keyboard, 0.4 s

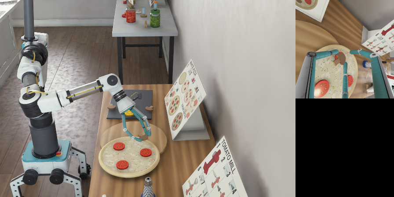R -8 958 1306, 54 73 -41, -22 -35 -91, 45, tips 0 -31 199, 23 13 199, -25 17 199. Base. Camera 1066, 0 50 86, 100 0 0

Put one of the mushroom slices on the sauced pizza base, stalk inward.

> a9 f27 s77 k2 e3 l2 x4
